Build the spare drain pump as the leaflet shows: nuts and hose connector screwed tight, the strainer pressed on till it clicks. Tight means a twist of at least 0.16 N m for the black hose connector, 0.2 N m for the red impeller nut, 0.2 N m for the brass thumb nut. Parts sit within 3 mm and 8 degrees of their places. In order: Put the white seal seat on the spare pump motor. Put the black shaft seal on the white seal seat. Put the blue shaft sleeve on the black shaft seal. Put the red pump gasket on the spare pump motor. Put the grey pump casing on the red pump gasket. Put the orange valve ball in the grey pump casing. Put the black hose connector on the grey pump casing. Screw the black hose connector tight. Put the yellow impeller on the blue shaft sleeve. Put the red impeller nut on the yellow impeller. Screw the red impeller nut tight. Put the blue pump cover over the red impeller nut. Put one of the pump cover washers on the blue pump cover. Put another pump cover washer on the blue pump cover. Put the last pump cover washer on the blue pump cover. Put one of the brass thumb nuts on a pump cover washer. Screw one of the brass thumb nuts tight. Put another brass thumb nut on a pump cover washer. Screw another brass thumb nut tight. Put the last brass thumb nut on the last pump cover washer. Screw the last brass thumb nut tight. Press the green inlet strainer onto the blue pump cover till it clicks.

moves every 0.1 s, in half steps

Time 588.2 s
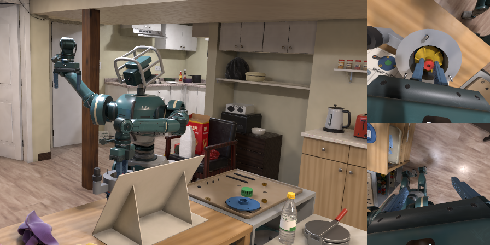C511 R358552709500600499402500521110e333529773 L444630613500600501552499585024e496582666

L500500500498610501500
L500500500498610501500
L500500500498610501500
L500500500498608501500
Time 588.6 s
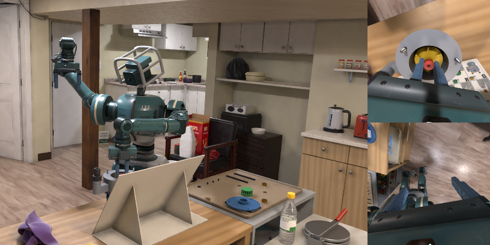C511 R358552709500600499402500521110e333529773 L444630613500600501598499521024e496582666

L500500500498608501500
L500500500498608500500
L500500500498602500500
L500500500500564500500
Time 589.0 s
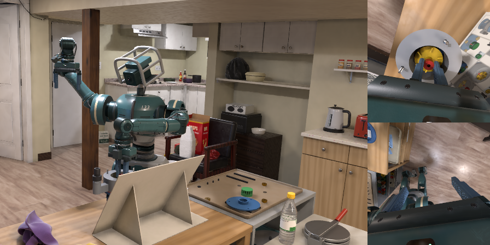C511 R358552709500600499402500521110e333529773 L444631613500600500586500449024e497582666

L500500500500524500500
hold
hold
L500500500500454500515
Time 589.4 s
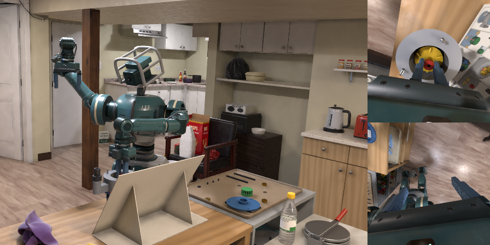C511 R358552709500600499402500521110e333529773 L444631613500600500586500448026e497582666

L500500500500410500511
L500500500500392500500
L500500500500392500500
L500498500500392500500
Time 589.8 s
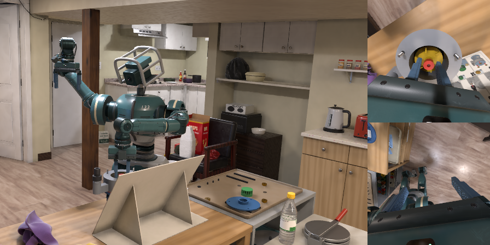C511 R358552709500600499402500521110e333529773 L444630613501600500597499524035e497582666

L500498502500390502500
L500498500500390502500
L500500500502392500500
L500500500502392500500
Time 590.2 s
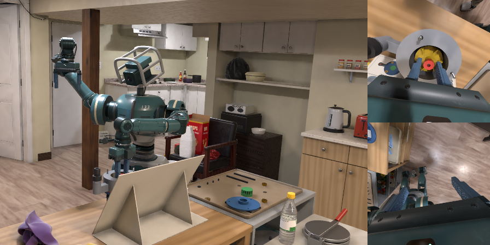C511 R358552709500600499402500521110e333529773 L444630613500600500550500587035e497582666

L500500500502392500500
L500500500500390500500
L500500500500396500500
L500500500500422500500
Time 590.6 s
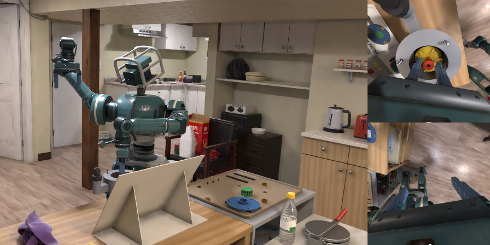C511 R358552709500600499402500521110e333529773 L444630613500600500475500597035e497582666

L500500500500448500500
L500500500500462500500
L500500500500464500500
L500500500500464500500
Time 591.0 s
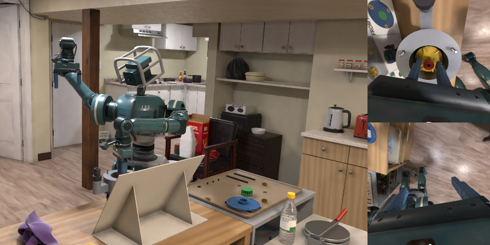C511 R358552709500600499402500521110e333529773 L444630613500600500448500585035e497582666

L500500500500464500500
L500500500500464502500
L500500500500464502500
L500500500500464500500
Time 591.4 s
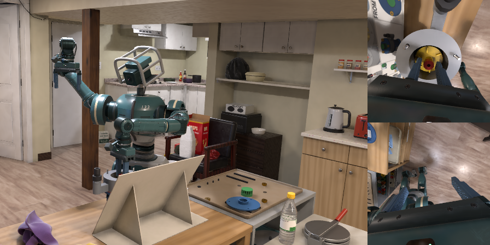C511 R358552709500600499402500521110e333529773 L444630613500600500427500568035e497582666

L500500500502466500500
L500500500502466500500
L500500500500464500500
L500500500500464500500
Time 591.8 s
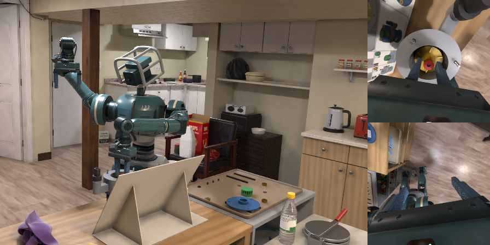C511 R358552709500600499402500521110e333529773 L444630613500600500411500546035e497582666

L500500500500464500500
L500500500500464500500
L500500500500466500500
L500500500500464500500
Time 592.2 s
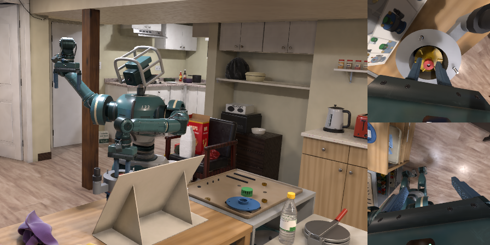C511 R358552709500600499402500521110e333529773 L444630613500600500402500521035e497582666

L500500500500460500500
L500500500502434500500
L500498500502408500500
L500498500502394500500
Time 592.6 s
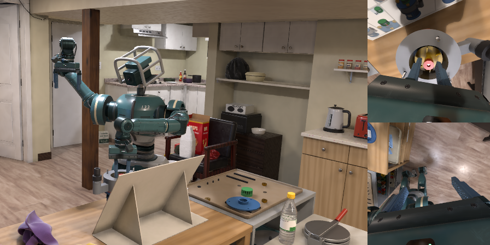C511 R358552709500600499402500521110e333529773 L444630613500600500405500467035e497582666

L500500500500392500500
L500500500500390500500
L500500500502390500500
L500500500502390500500
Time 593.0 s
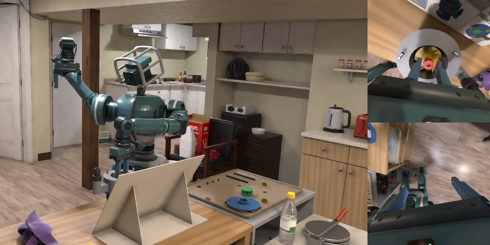C511 R358552709500600499402500521110e333529773 L444630613500600500459500409035e497582666

L500500500502392500500
L500500502500392500500
L500500500500398500500
L500500500500436500500
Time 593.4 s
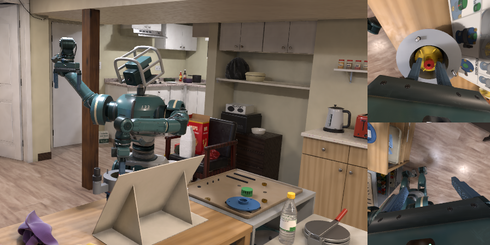C511 R358552709500600499402500521110e333529773 L444630613500600499531499405035e497582666

L500500500502476500500
hold
L500500500500500500481
hold
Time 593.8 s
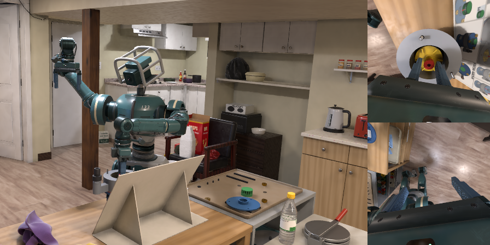C511 R358552709500600499402500521110e333529773 L444630613500600500536500407029e497582666

hold
hold
L500498500500508500500
L500498500500546500500
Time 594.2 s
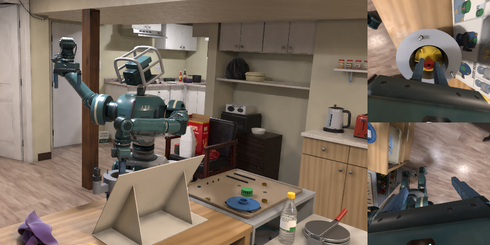C511 R358552709500600499402500521110e333529773 L444630613500600500530500405024e497582666

L500498500500586500500
L500500500500604500500
L500500500498608500500
L500500500498610500500
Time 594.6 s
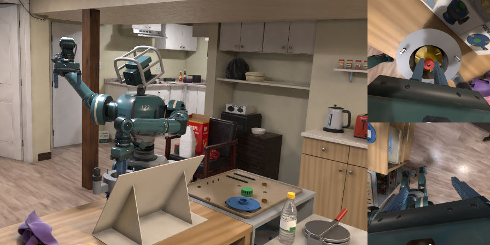C511 R358552709500600499402500521110e333529773 L444630613500600500455500410024e497582666

L500500500498604500500
L500500500498578500500
L500500500498554500500
L500498500498540500500
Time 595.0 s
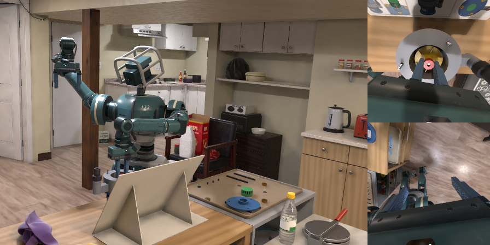C511 R358552709500600499402500521110e333529773 L444630613500600500416500445024e497582666

L500498500498536500500
L500498500498536500500
L500500500498536500500
L500500500500534500500
